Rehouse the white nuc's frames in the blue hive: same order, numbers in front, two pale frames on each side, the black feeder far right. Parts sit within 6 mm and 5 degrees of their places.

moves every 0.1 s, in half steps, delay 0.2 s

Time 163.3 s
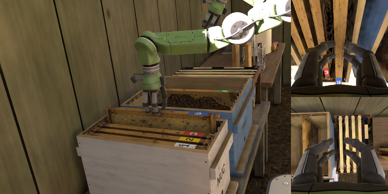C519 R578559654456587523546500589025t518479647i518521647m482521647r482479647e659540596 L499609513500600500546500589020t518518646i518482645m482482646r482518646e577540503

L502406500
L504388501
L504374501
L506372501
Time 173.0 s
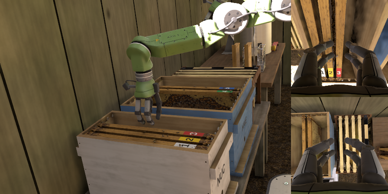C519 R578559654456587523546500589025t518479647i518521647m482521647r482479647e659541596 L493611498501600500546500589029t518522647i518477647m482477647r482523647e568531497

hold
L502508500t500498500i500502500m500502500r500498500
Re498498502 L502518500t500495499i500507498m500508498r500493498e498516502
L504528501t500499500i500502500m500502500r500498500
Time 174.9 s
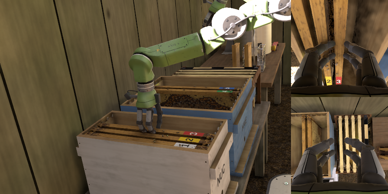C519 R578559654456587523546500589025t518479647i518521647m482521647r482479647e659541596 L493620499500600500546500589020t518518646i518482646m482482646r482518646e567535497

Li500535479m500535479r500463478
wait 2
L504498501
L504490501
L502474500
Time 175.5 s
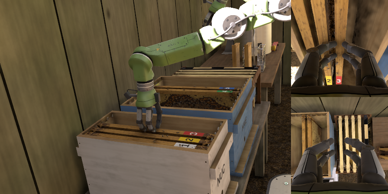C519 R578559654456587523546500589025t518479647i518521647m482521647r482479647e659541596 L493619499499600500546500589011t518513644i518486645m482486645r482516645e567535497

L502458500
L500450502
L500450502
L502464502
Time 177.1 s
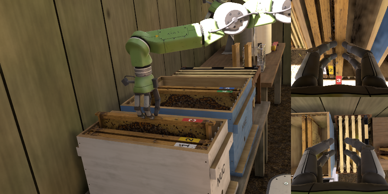C519 R578559654456587523546500589025t518479647i518521647m482521647r482479647e659541596 L493604499500600500546500589011t518513644i518486645m482486645r482516646e570531497

Re495508503 L512372513e499452506
L514372519
L520376531
L525380542e504454517
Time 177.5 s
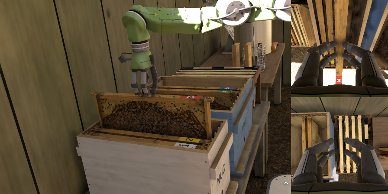C519 R578559654456587523546500589025t518479647i518521647m482521647r482479647e659541596 L493582500500600500546500589011t518513644i518486645m482486645r482516646e571523498

L535396557
L540416568
L545438582e523476534
Re500494500 L552456589e523496536
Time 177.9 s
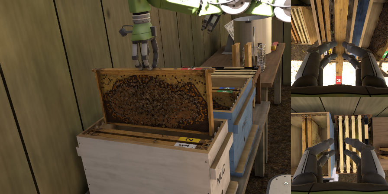C519 R578559654456587523546500589025t518479647i518521647m482521647r482479647e659542596 L497561508499600500546501589011t518513644i518486645m482486645r482516646e574515501

L557476596e525504536
L558482601
L559490603
L559488603
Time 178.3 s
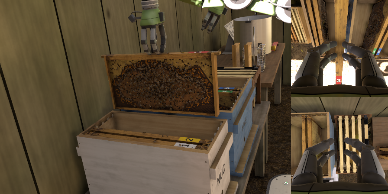C519 R578559654456587523546500589025t518479647i518521647m482521647r482479647e659541596 L506554525499600499546501589011t518513644i518486646m482486646r482516646e579513508

L559488603e522492540
L560490601e518498541
L558492599e516498540
L555498596e514498540
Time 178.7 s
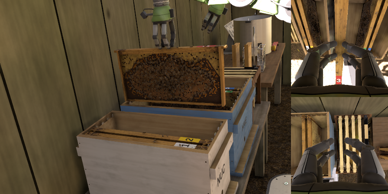C519 R578559654456587523546500589025t518479647i518521647m482521647r482479647e659541596 L517554546499600499546501589011t518513644i518486646m482486646r482516646e586513515

L552514589
L548534580
L542556569
L537574557502498500500
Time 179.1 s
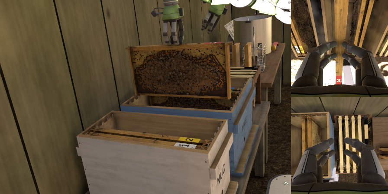C519 R578559655456587523546500589025t518479647i518521647m482521647r482479647e659541596 L528557566500600499546501589011t518513644i518486646m482486646r482516646e590514523

L528590541
L522598529
L516602520
L513602515
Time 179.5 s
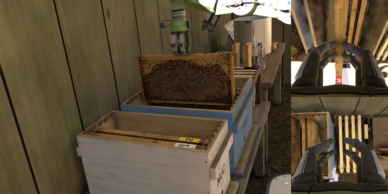C519 R578559655456587523546500589025t518479647i518521647m482521647r482479647e659541596 L535573579500600499545501589011t518513644i518486646m482486646r482516646e592523528

L510600512
L508596510
L505580505
L504564501
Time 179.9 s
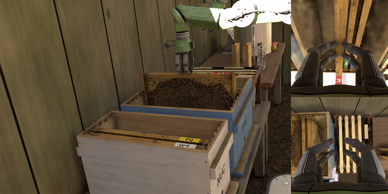C519 R578559655456587523546500589025t518479647i518521647m482521647r482479647e659541596 L537597583500600499545501589011t518513644i518486646m482486646r482516646e593533530

L502546498
L503532497
L501522496
L501516496
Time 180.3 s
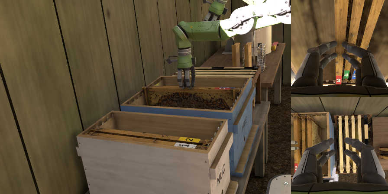C519 R578560655456587523546500589025t518479647i518521647m482521647r482479647e659541596 L538613585500600499545501589011t518513644i518486646m482486646r482516646e593539531

L501506496
L501498496
L503498497
hold
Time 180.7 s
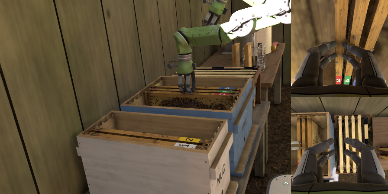C519 R578559655456587523546500589025t518479647i518521647m482521647r482479647e659541596 L538619585499600500545500589011t518513644i518486646m482486646r482516646e592540531

Le498514502
Le498518500
hold
hold
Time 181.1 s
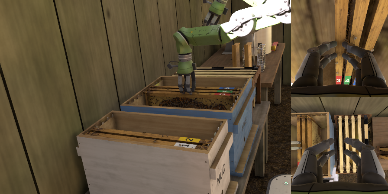C519 R578559655456587523546500589025t518479647i518521647m482521647r482479647e659541596 L538619585499600500545500589011t518513644i518486646m482486646r482516646e592541532

L503508497
L503506497t500484492i500526485m500526485r500472484
L503504497t500497499i500509496m500509496r500489496
L503502497t500506502i500495501m500495501r500503501
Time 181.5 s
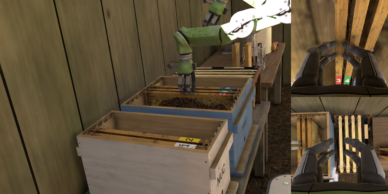C519 R578559655456587523546500589025t518479647i518521647m482521647r482479647e659541596 L538619585499600500545500589011t518513644i518486646m482486645r482516646e592542531

L503500497t500508502i500493501m500493501r500505501
L503498497t501508502i500492501m500492501r500506501
L503492497i500495501m500495501r500506501
L503482497t500501500i500499500m500499500r500503500
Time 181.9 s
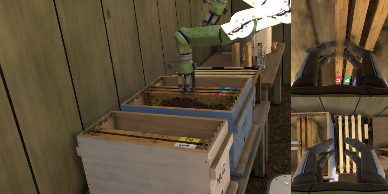C519 R578560655456587523546500589025t518479647i518521647m482521647r482479647e658541596 L538619585499600500545500589021t518519646i518482646m482482646r482518646e592541531

L502468498r500501500
L499452496t500499500r500499500e500490498
L493430486e500486492
L488418471
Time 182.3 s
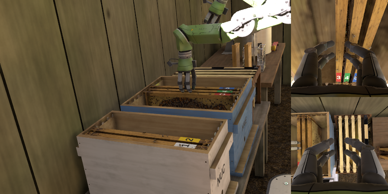C519 R578559655456587523546500589025t518479647i518521647m482521647r482479647e658541596 L538614585499600500545500589026t518521646i518479646m482479646r482522647e593541531

L481426455503500505500
L478450442506500511500
L473470435510500521500
L471482428514500528500
